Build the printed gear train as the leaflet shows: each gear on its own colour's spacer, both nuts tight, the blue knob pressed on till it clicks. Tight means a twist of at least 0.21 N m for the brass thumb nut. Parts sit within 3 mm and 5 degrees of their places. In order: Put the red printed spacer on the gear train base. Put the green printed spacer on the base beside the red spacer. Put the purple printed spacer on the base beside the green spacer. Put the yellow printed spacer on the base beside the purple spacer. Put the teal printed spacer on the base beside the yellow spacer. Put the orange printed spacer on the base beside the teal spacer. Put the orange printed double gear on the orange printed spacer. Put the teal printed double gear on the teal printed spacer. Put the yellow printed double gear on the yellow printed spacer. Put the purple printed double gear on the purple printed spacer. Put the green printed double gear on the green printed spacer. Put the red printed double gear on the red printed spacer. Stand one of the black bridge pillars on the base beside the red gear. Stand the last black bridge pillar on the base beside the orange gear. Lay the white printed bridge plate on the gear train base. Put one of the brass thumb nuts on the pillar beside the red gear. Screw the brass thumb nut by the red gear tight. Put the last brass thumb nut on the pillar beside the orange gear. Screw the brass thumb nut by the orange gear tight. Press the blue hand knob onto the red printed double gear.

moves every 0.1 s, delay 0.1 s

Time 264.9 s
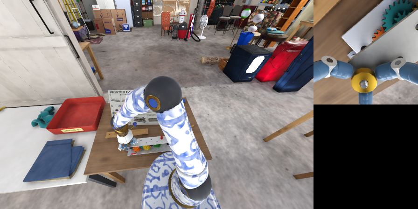C547 R461668322500600499547499412028t500474633i518510633m483509634e510544303

Rt500503499i498499499m503499498
Rt500506498i495497496m506497496
Rt500508497i492495494m510494494
Ri491495494m510494494
R500499500500504500500t500506497
R500499500500525500500m509495494
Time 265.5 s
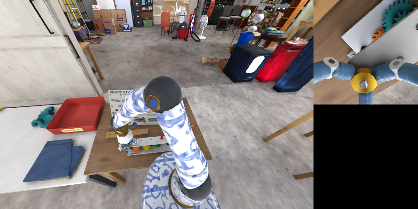C547 R461668322500600500547499411025t500477632i517510632m484509632e510544303

R499500501500547500500
R499500501500558500500
R500499501500560501500
R500499501499560501500
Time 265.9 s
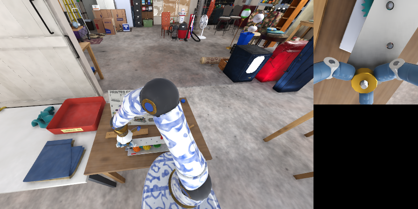C547 R460669322500600500491500400024t500477632i517510632m485510632e508544300

R500500501499560500500
R501500501499560500500
R501499501500560500500e490499484
R502499501500561500500
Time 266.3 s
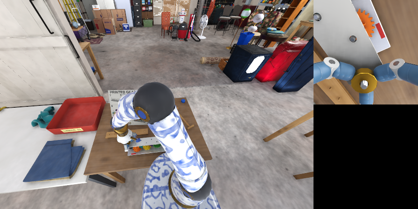C547 R460669322499600500417499444024t500477632i517510632m484510632e505543295

R502500501500561500500
R502500501499560500500
R502499500499560500500i492496495
R502500500500560500500
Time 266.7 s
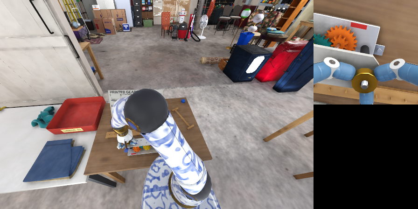C547 R460669323500600500405500530024t500477632i517510632m485510632e501544289

R502500500500560500500
R502499499500561500500e490502483
R502500499500560500500
R502500499500560500500
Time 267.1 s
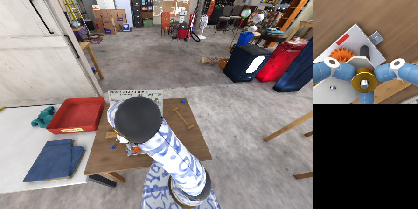C547 R460669323500600500465500594024t500477632i517510632m485510632e497544283

R502500498500560501500
R501500498500560500500
R501500498500560500500e487507481
R501500498500560500500
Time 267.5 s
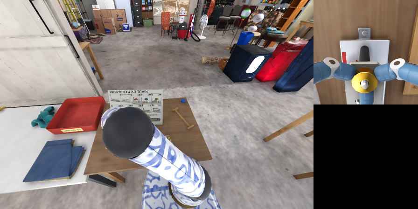C547 R461669323500600500550500587024t500477632i517510632m485510632e492546277

R500500498500561500500
R500500499500561500500
R500500499500560500500
R500500499500560500500
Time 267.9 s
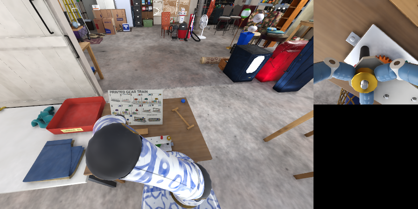C547 R461668322501600500599500515024t500477632i517510632m485510632e487549270

R500500499500560500500e485513480
R499500499500560500500
R499500500500557500500
R500500500500535500500
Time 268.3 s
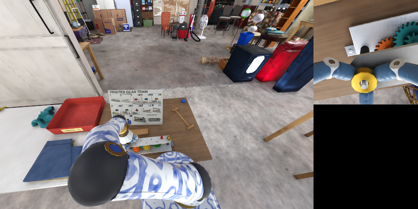C547 R461669322500600499573499432024t500477632i517510632m485510632e481555262

R500500500500513500500
hold
hold
hold
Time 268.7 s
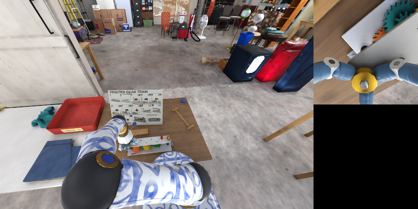C547 R460669322500600499548499412024t500477632i517510632m485510632e479557260

hold
R501499501
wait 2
Rt500504498i493497497m506495496
R501499501t500501499i498499499m502498499
R501498501t500499500i501500500m500501500
R501498501500496500500t500499500i501501500m499501500
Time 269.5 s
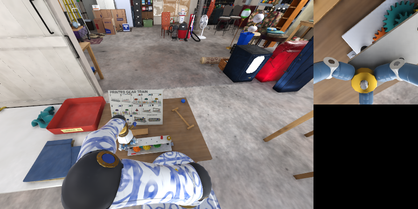C547 R461669322500600499549499413026t500476632i517510632m484510633e479557260

R501498501500475500500t500498500i502501500
R501499500500453500500t500498500i502501500m499501499
R501499500500442500500t500495500i505503500m495503499
R501500501500440500500t500496500i506503500m492504499e512489515
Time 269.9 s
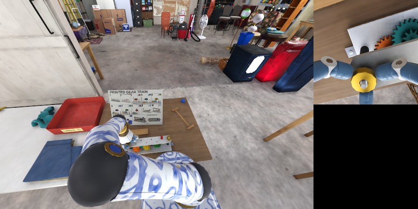C547 R461668322501600500588499453033t500473632i520512632m481512632e483553265

R500500501500440500500t500498500m493503500
R500499501500441500500m497501500
R500499501500440500500
R500499501501439500500
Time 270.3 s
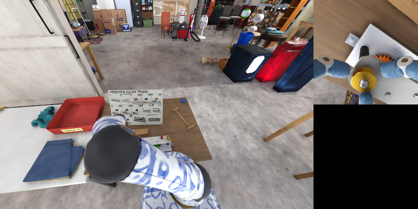C547 R461668322501600500596499528042t500471632i525514632m475515632e487549270

R499499500501439500500
R500500500500440500500
R500500500500441499500
R499500501500441499500
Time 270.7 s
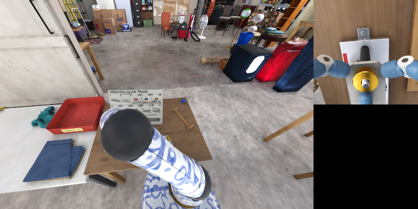C547 R461668323500600501538499593042t500471632i525514632m475514632e493546277

R499500500500440500500e508496513
R499499500500440500500
R500499500500440500500
R500500500500440500500
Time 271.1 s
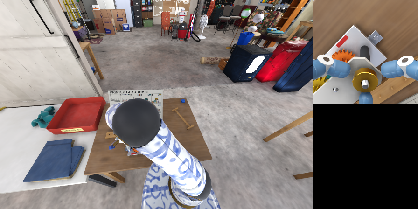C547 R460668323500600501451499587042t500471632i525514632m475514632e497544283

R500500500500441500500
R500500499500441499500
R500500499500440499500
R500500499500440500500e508500510
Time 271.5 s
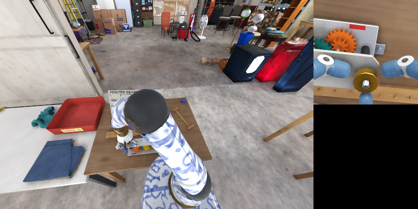C547 R460668322500600500402500517042t500471632i525514632m475514632e501543289

R500499499500440500500
R500499499500440500500
R500500500500440500500
R501500500500440500500
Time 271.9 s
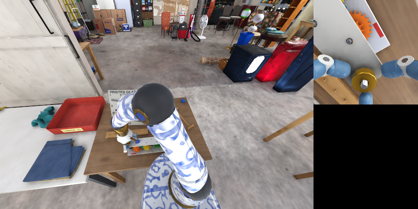C547 R460668322499600500425499434042t500471632i525514632m475514632e505543294

R501500499501440500500
R501500499501440500500
R501501500500440500500
R501502501500445500500e506503512
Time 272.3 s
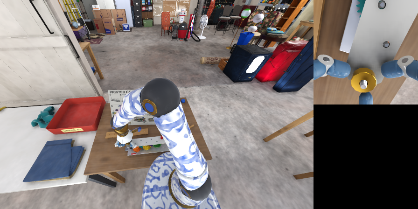C547 R461668322500600500504500400042t500471632i525514632m475514632e509544300

R501501500500465500500
R500500499
R500500500500498500500
hold
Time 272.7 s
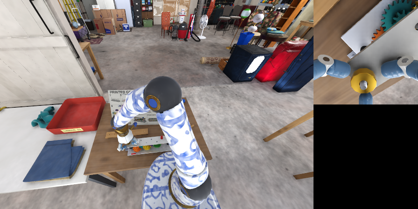C547 R461669322500600499545499411042t500471632i525514632m475514632e510544303

hold
Rt500504500i498499500m502499500
Rt500506500i496498500m504498500
Ri496498500
Rt500503500i496497500m504498500
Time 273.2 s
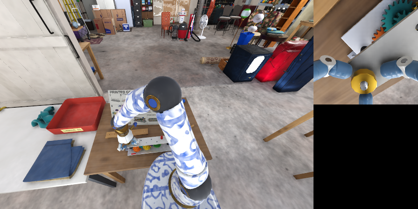C547 R461669322500600499545499411037t500474632i523514632m477514632e510544303

Rt500498500i496497500m504498500
Ri496497500m504498500
Ri496498500m504498500
Ri496498500m504498500
